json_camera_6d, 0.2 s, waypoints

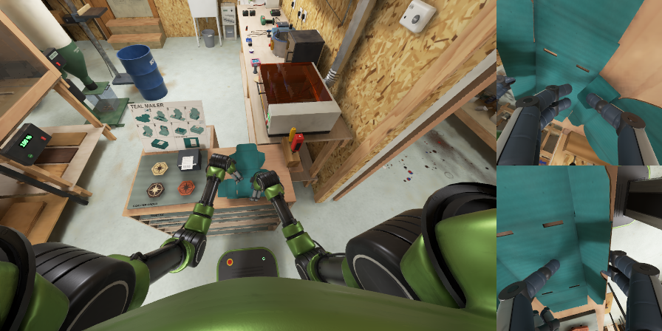R 25 150 914, -26 63 73, 2 76 -65, 57, tips 0 -38 146, 12 36 146, -12 36 147. L -53 60 938, 43 53 73, -35 -65 68, 21, tips 0 19 145, 12 -19 147, -12 -19 146. Base. Camera 1761, 0 -53 -85
{"right": {"position": [0.025, 0.150, 0.914], "rotation": [0.965, 0.152, 0.213, 0.023, 0.764, -0.645], "gripper": 0.057, "thumb": [0.000, -0.038, 0.146], "index": [0.012, 0.036, 0.146], "middle": [-0.012, 0.036, 0.147]}, "left": {"position": [-0.053, 0.060, 0.938], "rotation": [-0.836, 0.541, 0.092, -0.347, -0.651, 0.676], "gripper": 0.021, "thumb": [0.000, 0.019, 0.145], "index": [0.012, -0.019, 0.147], "middle": [-0.012, -0.019, 0.146]}, "base": [0.000, 0.000, 0.000]}

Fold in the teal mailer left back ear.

{"right": {"position": [0.025, 0.158, 0.924], "rotation": [0.967, 0.154, 0.205, 0.025, 0.741, -0.672], "gripper": 0.074, "thumb": [0.000, -0.056, 0.146], "index": [0.012, 0.036, 0.146], "middle": [-0.012, 0.036, 0.147]}, "left": {"position": [-0.045, 0.059, 0.943], "rotation": [-0.836, 0.542, 0.092, -0.346, -0.649, 0.678], "gripper": 0.021, "thumb": [0.000, 0.019, 0.145], "index": [0.012, -0.019, 0.147], "middle": [-0.012, -0.019, 0.147]}, "base": [0.000, 0.000, 0.000]}
